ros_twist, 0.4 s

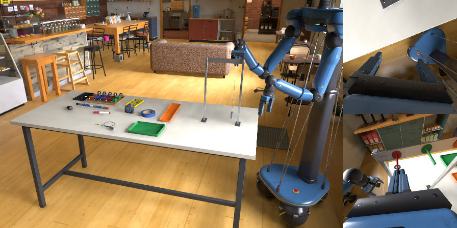R 587 -73 1283, 43 77 -48, 87 -50 -1, 5. L 439 117 981, 6 -2 -100, -88 -47 -5, 94. Base. Camera 1472 1767 1731, -20 -90 -38, -97 22 0

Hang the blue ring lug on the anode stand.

right_twist: {linear: {x: -0.012, y: -0.054, z: 0.001}, angular: {x: 0.00, y: 0.00, z: 0.00}}
right_gripper: {position: 0.000}
left_twist: {linear: {x: 0.000, y: 0.000, z: 0.000}, angular: {x: 0.00, y: 0.00, z: 0.00}}
left_gripper: {position: 0.094}
cmd_vel: {linear: {x: 0.000, y: 0.000}, angular: {z: 0.000}}
